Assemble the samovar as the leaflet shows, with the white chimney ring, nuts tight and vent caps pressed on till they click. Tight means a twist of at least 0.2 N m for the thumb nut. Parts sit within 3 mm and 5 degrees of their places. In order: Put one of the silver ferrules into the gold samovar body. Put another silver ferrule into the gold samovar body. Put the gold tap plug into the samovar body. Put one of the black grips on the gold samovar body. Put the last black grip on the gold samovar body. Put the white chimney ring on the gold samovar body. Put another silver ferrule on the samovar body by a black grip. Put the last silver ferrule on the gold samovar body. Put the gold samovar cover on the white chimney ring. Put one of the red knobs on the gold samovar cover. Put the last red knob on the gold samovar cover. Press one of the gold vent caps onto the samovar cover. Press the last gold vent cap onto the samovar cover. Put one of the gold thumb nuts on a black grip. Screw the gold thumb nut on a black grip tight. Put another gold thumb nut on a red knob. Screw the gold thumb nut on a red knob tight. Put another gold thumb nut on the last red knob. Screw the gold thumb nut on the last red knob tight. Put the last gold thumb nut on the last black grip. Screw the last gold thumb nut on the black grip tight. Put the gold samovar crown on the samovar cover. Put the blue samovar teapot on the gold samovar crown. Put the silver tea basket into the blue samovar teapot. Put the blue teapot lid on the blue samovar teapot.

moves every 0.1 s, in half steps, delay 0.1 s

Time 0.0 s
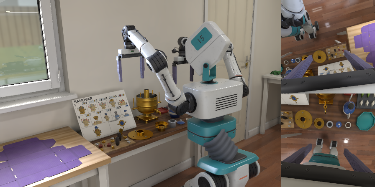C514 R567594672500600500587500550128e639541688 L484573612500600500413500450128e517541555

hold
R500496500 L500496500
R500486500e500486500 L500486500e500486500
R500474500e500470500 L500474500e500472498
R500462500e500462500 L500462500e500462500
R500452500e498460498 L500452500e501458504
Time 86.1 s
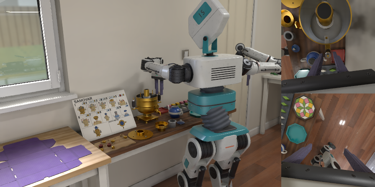C514 R675611717500600500580500439128e736577689 L532636761500600500434500575051e508564690

hold
hold
hold
hold
L501486492
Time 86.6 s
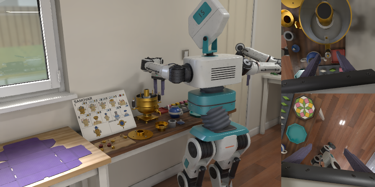C514 R675611717500600500580500439128e736577689 L532636761500600500434500575066e508564690

L502464473e477470481
L504456447
L506468418
L505482402
L506490394
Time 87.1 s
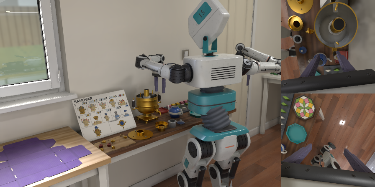C514 R675611717500600500580500439128e736577689 L533628747499600501434499575066e499558683

L506496394e446488435
L502500394
L496506393
L486512395
L474518399
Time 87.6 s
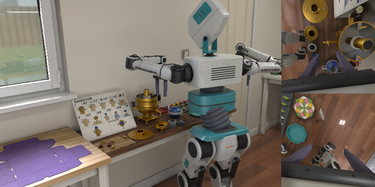C514 R675611717500600500580500439128e736577689 L533628718500600501434499575066e484556664

L463522402
L454528408e465514404
L445534415
L438538422
L433542429
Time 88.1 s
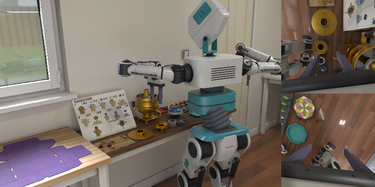C514 R675611717500600500580501439128e736577689 L521635693500600501434499575066e473561638

L430542436
L430544438
L430550440
L430556442
L440564450
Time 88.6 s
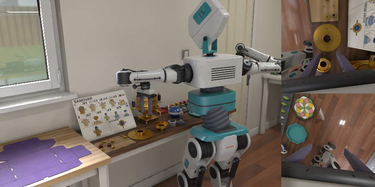C514 R675611717500600500580501439128e736577689 L502648675501600500434500575066e473570608

L451574459
L468574473
L484560486
L495538497
L500516500
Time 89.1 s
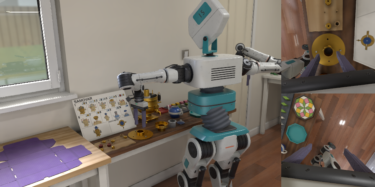C514 R675611717500600500580500439128e736577689 L492666667500600500434500575066e476572599

hold
hold
hold
L498520502
L498538502
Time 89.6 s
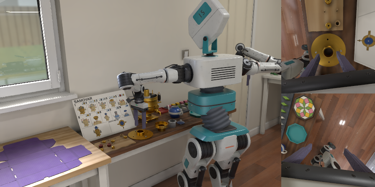C514 R675611717500600500580500439128e736577689 L492668667500600500434500575066e476572599

L500542502
L500538502
L500534500
L500530500
L500518500
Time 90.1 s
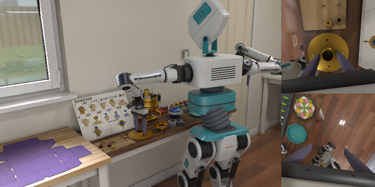C514 R675611717500600500580500439128e736577689 L492679668500600500434500575066e474573605

hold
hold
L500500498500498500460
L500500500500498500460
L500500500500500500460
hold
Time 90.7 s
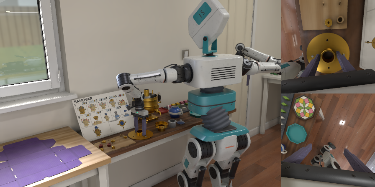C514 R675611717500600500580500439128e736577689 L492680668500600500433500574066e474574606

L500500500500500500460
L500500500500500500490
L500494500500500500490
L502466502500500500490
L503430506
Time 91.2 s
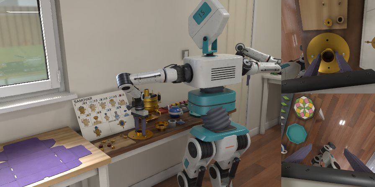C514 R674611717500600500580500439128e736577689 L492679667500600500433500574056e474573604

L506408515
L512398525
L518398536
L521402545
Re500500502 L526408553e486480555
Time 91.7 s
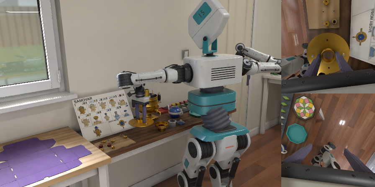C514 R675611717500600500580500439128e736577689 L495653674500600500433500574056e474571604

L529414560
L530418564
L532422566
L529422572
L526426575
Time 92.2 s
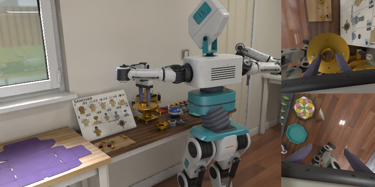C514 R675611717500600500580500439128e736577690 L503630691500600500433500574056e472563626

L522432580e513458583
L517436586e519458584
L510444594e525464583
L505454596e531472584
L497464600e535478582
